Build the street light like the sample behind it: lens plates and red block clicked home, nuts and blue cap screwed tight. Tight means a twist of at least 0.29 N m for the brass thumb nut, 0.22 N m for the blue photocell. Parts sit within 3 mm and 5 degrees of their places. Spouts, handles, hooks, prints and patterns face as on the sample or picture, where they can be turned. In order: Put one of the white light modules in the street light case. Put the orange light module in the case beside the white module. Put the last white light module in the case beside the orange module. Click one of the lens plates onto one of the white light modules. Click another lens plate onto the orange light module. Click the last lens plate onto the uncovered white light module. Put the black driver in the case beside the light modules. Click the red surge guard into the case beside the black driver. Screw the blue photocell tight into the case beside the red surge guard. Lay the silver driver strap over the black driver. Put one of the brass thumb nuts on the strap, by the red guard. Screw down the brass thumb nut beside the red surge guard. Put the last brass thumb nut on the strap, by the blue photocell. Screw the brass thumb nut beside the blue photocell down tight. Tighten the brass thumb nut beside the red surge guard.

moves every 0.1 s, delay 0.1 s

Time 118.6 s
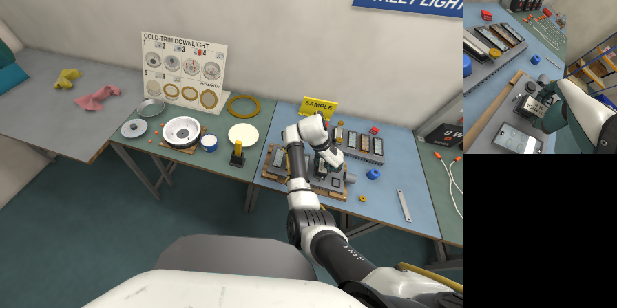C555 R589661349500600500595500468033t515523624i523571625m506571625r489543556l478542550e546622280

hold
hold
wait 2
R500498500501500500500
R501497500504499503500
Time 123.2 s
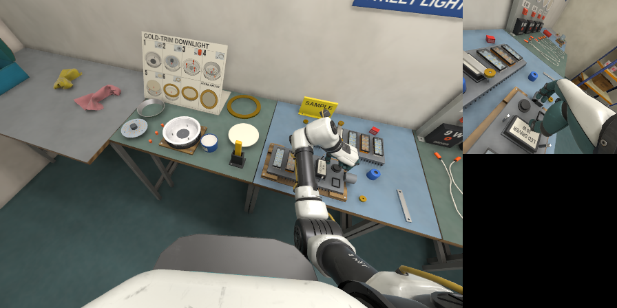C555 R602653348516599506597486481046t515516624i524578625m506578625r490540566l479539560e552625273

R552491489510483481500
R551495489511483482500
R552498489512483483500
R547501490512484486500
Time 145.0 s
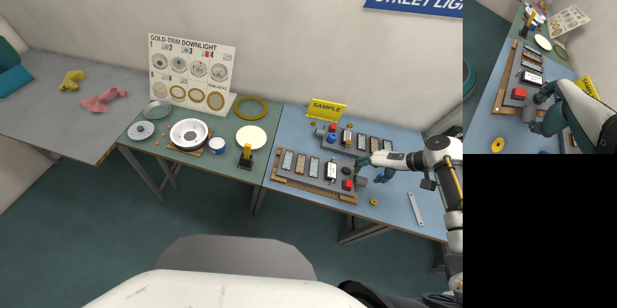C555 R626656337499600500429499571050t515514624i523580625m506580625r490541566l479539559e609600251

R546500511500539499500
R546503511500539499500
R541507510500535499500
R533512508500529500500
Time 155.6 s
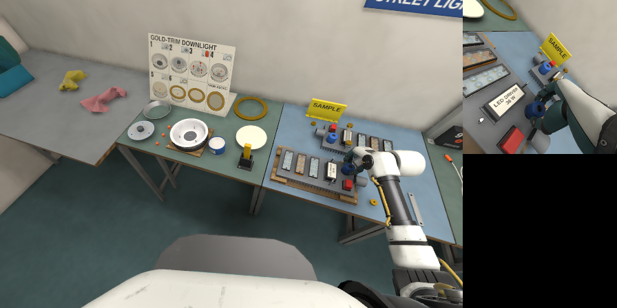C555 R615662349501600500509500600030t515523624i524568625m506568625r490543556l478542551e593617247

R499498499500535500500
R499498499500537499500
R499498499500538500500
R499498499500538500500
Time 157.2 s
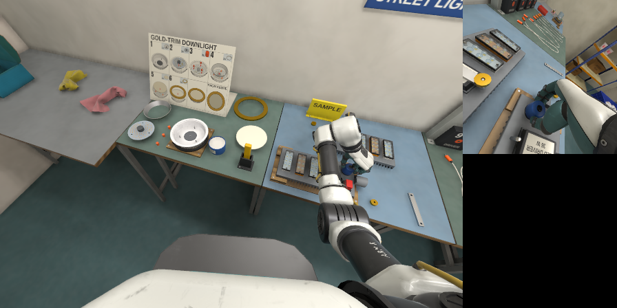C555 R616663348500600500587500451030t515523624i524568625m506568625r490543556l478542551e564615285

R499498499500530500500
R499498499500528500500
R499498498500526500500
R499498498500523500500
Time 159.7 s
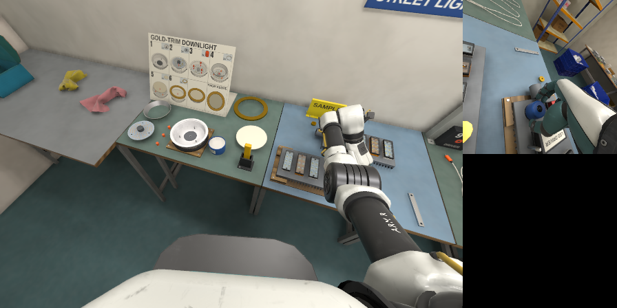C555 R616663348500600500559500419046t515516624i524578625m506578625r490540565l478539559e565605295

R499498499500468500500
R499498498500465500500
R499498499500462499500
R499498499500460499500
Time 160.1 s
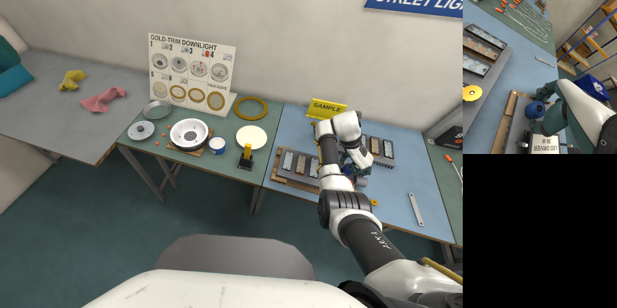C555 R616663348500600499585500447046t515516624i524578625m506577625r490540566l478539559e564614287

R499498499500459500500
R499498499500458500500
R499499499500458500500
R499499499500457500500
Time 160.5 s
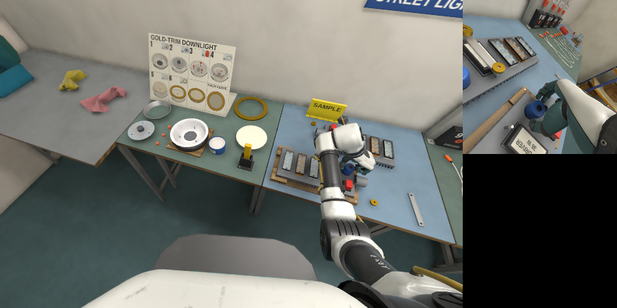C555 R616663348500600499600500499046t515516624i524578625m506577625r490540566l478539559e565623272

R499498499500458500500
R499498499500457500500
R499498500500457500500
R499498500500456500500
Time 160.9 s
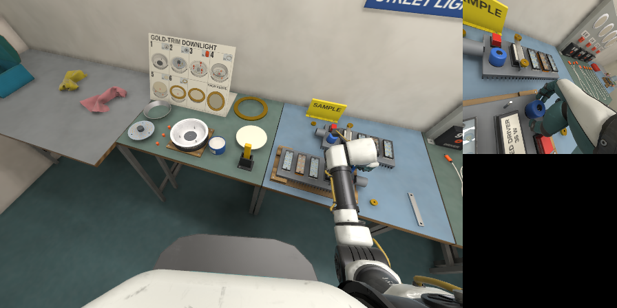C555 R615663348501600499585500553046t515516624i524578625m506577625r490540566l478539559e572626258

R499498500500455500500
R499499499500456501500
R500499499500458501500
R500498500500460501500
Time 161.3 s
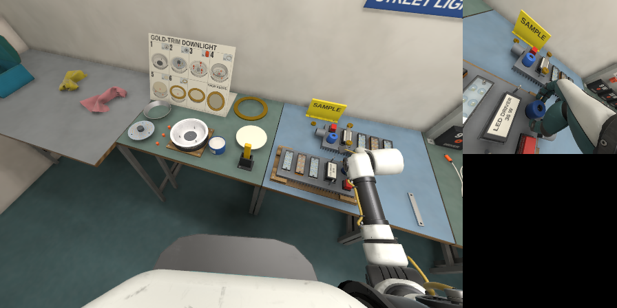C555 R615663348501600500540500592046t515516624i524578625m506577625r490540566l478539559e585622249

R500498500500463501500
R499498500500465501500
R499499500500466500500
R499498500500468500500
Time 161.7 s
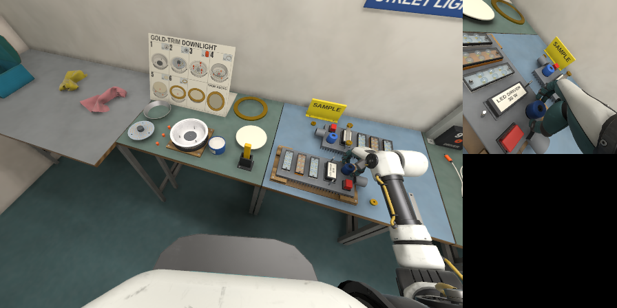C555 R615663348501600500490500599046t515516624i524578625m506577625r490540566l478539559e596615248

R500498500500469500500
R500498500500470500500
R500498500500471500500
R499498499500473500500
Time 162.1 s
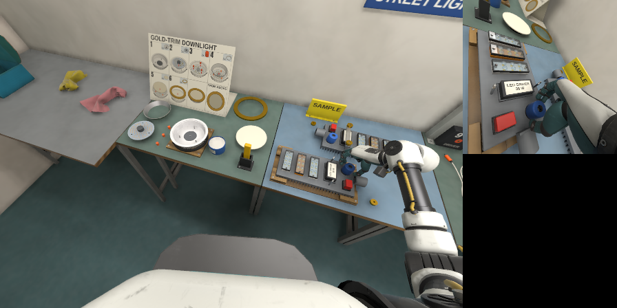C555 R615663348501600500450500586046t515516624i524578625m506577625r490540566l478539559e599610255

R498498499499473500500
R498498499499475500500
R498498500500475500500
R499498499500477500500
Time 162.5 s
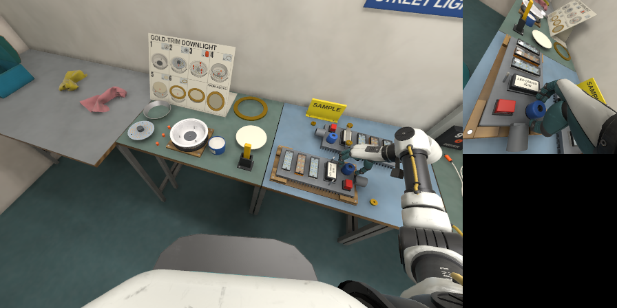C555 R615663348500600500422500563046t515516624i524578625m506577625r490540566l478539559e597607267

R499498499500479500500
R499498499500484499500
R499498499500488499500
R499498499500493500500
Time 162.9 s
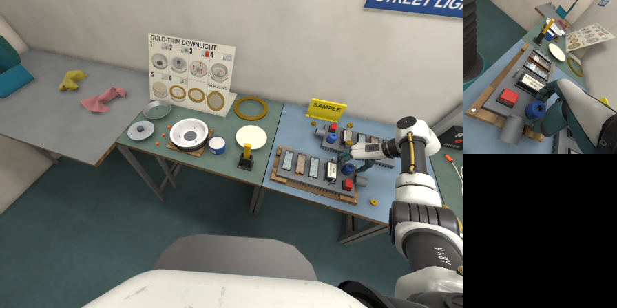C555 R615663348500600500407500537046t515516624i524578625m506577625r490540566l478539559e594601279

R499497499500496500500
hold
hold
hold
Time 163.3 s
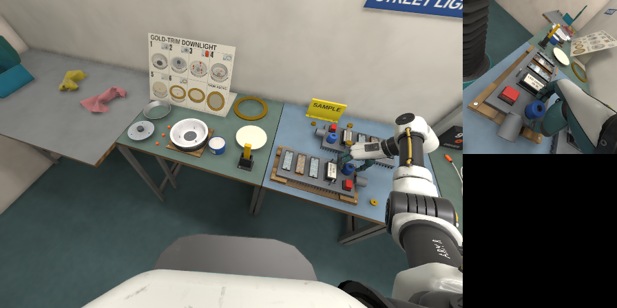C555 R615663348500600500405500532046t515516624i524578625m506577625r490540566l478539559e593600281

R498498498499501500500t500505500i500495500m501495500
hold
Ri500495500m500495500
Rt500503500i500495500m500495500
Rt499503500i500495500m500495500
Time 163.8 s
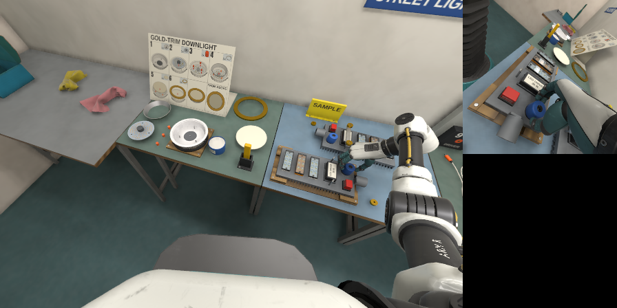C555 R615663348500600499405500533037t516520624i524573625m507573625r490540566l478539559e593600281

Rt499500500i500495500m500495500
Ri499500500m500499500
Rt501508498i499497499m500496498r500500499
Rt501518496i499493498m500493497r500500497l501500497
Rt502522494i499490497m499490496
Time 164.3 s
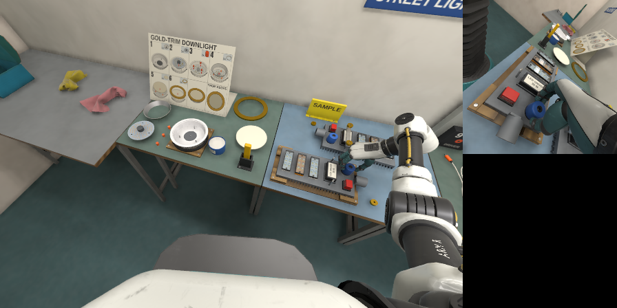C555 R615663348500600499405500533033t515521624i524569625m506569626r490540566l478539559e593600281

Rt502521495r500500497
Ri499490497m499489496r500500497l501501498
Rl501501498
Ri499490498r500500497l500500498
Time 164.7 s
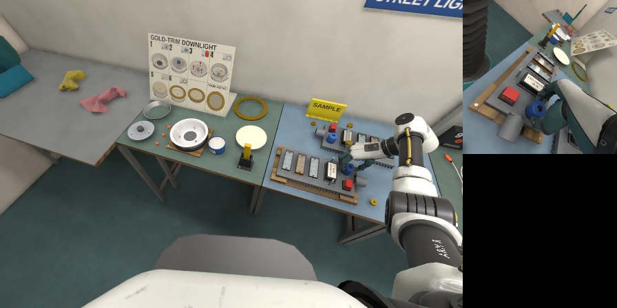C555 R615663348500600499405500533030t515523624i524569625m506569625r490540562l479539556e593600281

Rr500500497l500500498
R499497499500502500500t502522494i498489497m500488496l500500498
R499497499500505500500t502523494r500501497l500501498
R499497499500510500500l500501498
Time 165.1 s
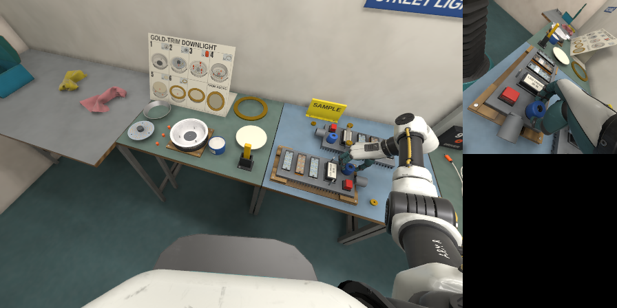C555 R615663348500600499406500534030t515523624i524568625m506569625r490540559l479540553e593600281

R499498498500514500500
R499498498501517499500
R499498498501518499500r499501499l500501499
R499497499500519500500
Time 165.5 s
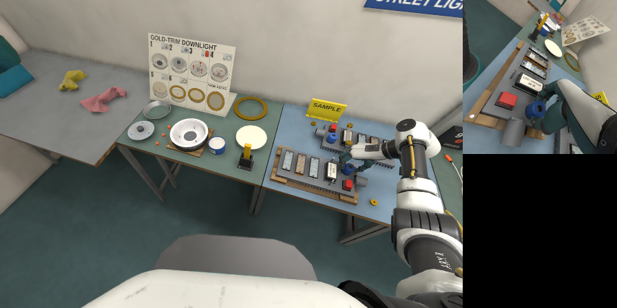C555 R615663348501600500414501551030t515523624i524568625m506569625r490541557l479541551e595604274

R499497499500520500500
R499498499500521500500
R499498499501522500500
R499498499500523500500
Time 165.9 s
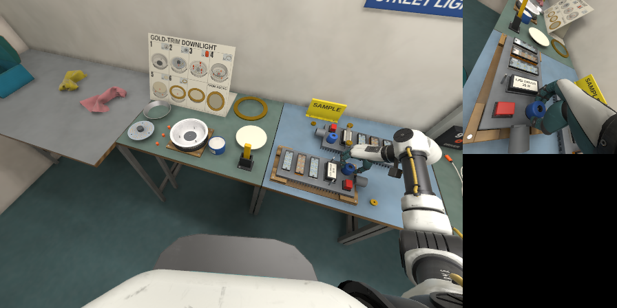C555 R615663348500600499431501572030t515523624i524568625m506569625r490542556l478542551e597608264

R499497499500524500500
R499498499500524500500
R499498499501525500500
R499498499500526499500
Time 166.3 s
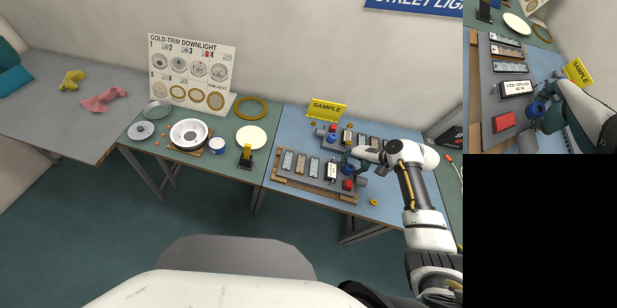C555 R615663348500600499461500592030t515523624i524569625m506569625r490542556l478542551e598611253

R499498499500526499500
R499498499500527500500
R499498499500528500500
R499498499500530500500
